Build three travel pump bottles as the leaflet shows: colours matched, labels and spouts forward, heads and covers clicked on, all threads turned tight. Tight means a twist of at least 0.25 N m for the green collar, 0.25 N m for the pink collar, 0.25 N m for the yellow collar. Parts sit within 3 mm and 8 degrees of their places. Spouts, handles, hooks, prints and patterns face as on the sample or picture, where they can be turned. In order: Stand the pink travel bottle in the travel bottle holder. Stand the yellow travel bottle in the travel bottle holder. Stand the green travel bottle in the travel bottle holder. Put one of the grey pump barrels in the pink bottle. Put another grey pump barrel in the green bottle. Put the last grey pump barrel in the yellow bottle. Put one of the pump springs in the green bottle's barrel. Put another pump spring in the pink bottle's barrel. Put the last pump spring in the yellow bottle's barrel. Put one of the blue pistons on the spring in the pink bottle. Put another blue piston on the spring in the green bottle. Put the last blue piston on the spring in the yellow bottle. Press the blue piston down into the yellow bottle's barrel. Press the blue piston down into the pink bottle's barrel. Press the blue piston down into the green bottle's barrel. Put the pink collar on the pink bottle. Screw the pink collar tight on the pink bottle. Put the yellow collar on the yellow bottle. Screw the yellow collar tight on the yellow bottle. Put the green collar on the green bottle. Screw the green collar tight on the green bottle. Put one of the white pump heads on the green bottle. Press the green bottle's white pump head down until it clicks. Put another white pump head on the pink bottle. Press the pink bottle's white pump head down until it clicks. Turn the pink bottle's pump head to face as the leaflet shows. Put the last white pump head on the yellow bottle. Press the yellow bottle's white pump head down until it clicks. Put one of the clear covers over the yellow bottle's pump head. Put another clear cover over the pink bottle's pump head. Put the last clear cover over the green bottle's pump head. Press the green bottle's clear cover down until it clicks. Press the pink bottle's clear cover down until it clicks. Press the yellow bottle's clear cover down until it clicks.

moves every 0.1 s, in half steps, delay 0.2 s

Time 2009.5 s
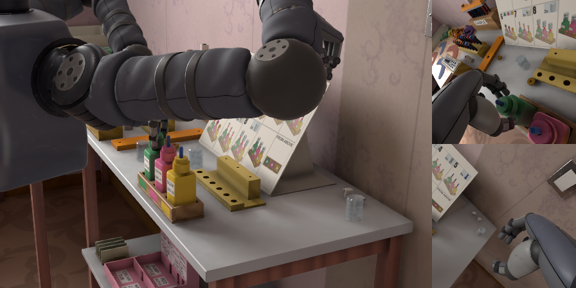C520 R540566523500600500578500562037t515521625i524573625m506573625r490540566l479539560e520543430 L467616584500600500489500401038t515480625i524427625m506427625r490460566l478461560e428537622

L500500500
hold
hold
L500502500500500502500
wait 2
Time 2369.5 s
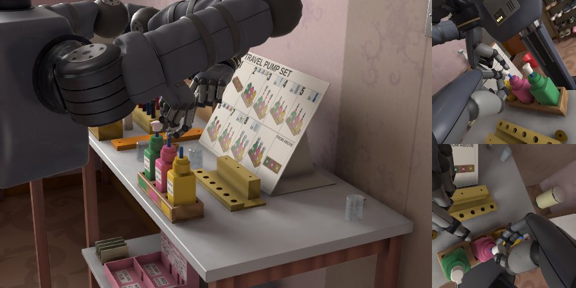C520 R476605566473595515584531455009t515533624i524559625m506556625r490542558l478540553e524535519 L490607595485593466537538585000t533422595i529390622m505459564r490462559l478463555e436555619

hold
R498498500500500498500
R494498501494500491500
R493500504490500484500
R491500504486500477500
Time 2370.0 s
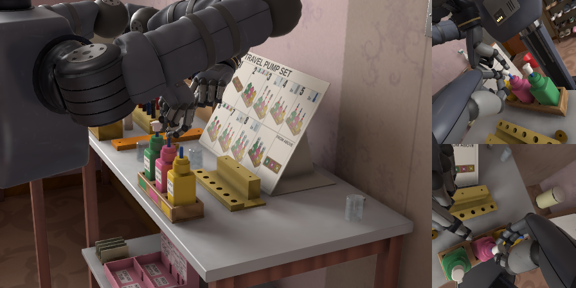C520 R476605567474595514584530455009t515533624i524559625m506556625r490542558l478540553e524535520 L491607595485593466537538585000t533422595i529390622m505459564r490462559l478463555e436555619

R491500504483500473500e449472552
R493500504483500473500e445472551
R493502504483500475500e448488548
R493504504486500477500e458512546
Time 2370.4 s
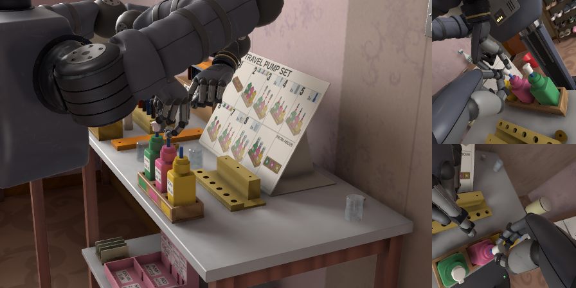C520 R475605567489599505587512453009t515533624i524560625m506555625r490542558l478540553e515531529 L491607595485593466537538585000t533422595i529390622m505459564r490462559l478463555e436554619

R495504503486500479500e472528538
R497506503490500486500t501508498e486532526
R498508500496500493500t501509498i498493498r500501499l500501499e499528513
Rt501510497m500499500r500501498e503522505
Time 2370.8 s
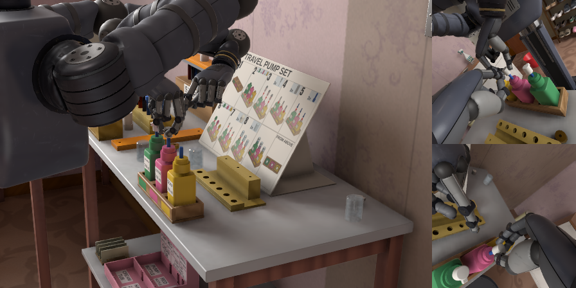C520 R474605567507600494587491452009t515533624i524560625m506555625r490542558l478540553e506532538 L490607595485593466537537585000t533422595i529390622m505459564r490462559l478463555e437554619

R500508498l500501498
Ri499493498
Rt502508498
hold
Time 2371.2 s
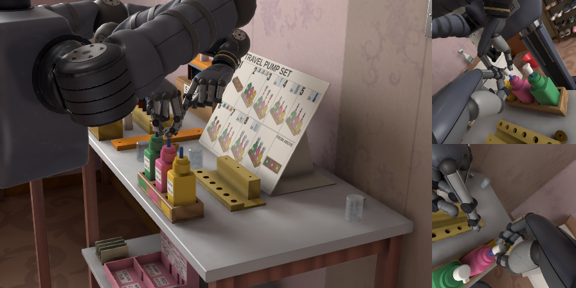C520 R474605567510599492587487452009t515534624i524560626m506556625r490543557l478542552e506536540 L490607595485593466537537585000t533422595i529390622m505459564r490462559l478463555e436555619

hold
R502506501496492501500
R500506502492482500500 L500500500
R500506502489478499500 L492500494500494500500
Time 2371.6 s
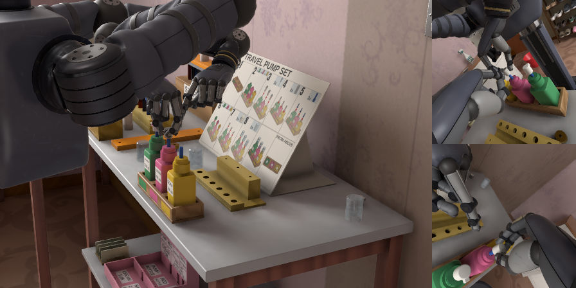C520 R474605567510599492587487452009t515534624i524560626m506556626r490543556l478542551e506536540 L490606595485593466537537585000t533422595i529390622m505459564r490462559l478463555e436555619

R500506502490480501500 L484500485500488500500
R500506500494488501500 L477500481500484500500
R500506500 L474500478500484500500e449504542
L477500473500484500500e450516539
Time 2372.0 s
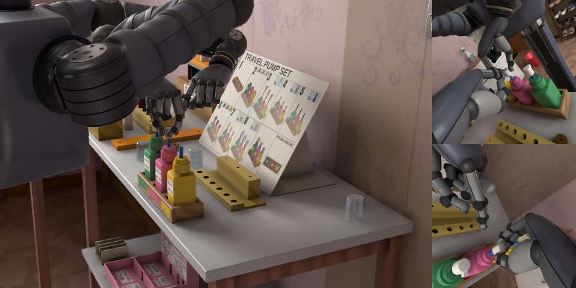C520 R474605568513598487592483466009t515534624i524560626m506556625r490543556l478542551e505535541 L489607593486593465534537586000t533422595i529390622m505459564r490462559l478463555e433553622

L480502470498488500500e462518528
L484504471498494500500e477516516
L491506473e484514508
L496504474e491510504
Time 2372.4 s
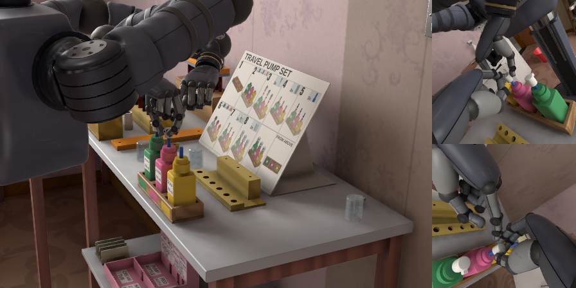C520 R474605568513598486593483467009t515534624i524560626m506556625r490543556l478542551e505535542 L484607587490593464524537589000t533422595i529390622m505459564r490462559l478463555e423555630

L494504477500500500500e495514505
L497502486e497508503
hold
hold
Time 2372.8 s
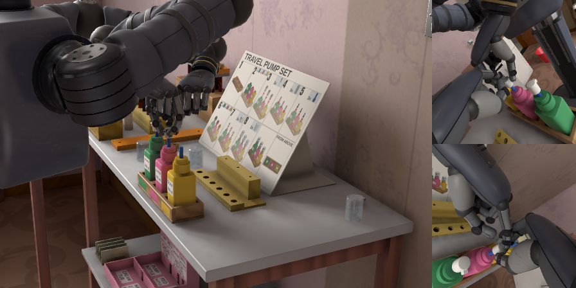C520 R474605568513598486593483467009t515534624i524560626m506556625r490543556l478542551e505535541 L482608582490593464523538590000t533422595i529390622m505459564r490462559l478463555e421558631

hold
hold
L502504501
Rt503508498r499501499e502504500 L503508503e502516500
L503510503e500520500
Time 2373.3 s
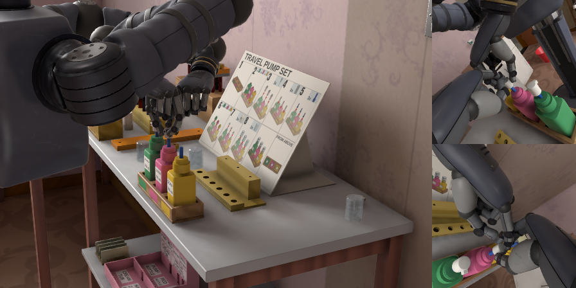C520 R474605568513598486593483467009t515534624i524560626m506556625r490543556l478542551e505535541 L482608581490593464523537590000t533422595i529390622m505459564r490462559l478463555e421558631

R500508500e498498500 L503510505e500520500
R500510500e499498502 L503510505i500501500e500520502
L503514503i500503501e498520499
R500512500 L502516501e498520499
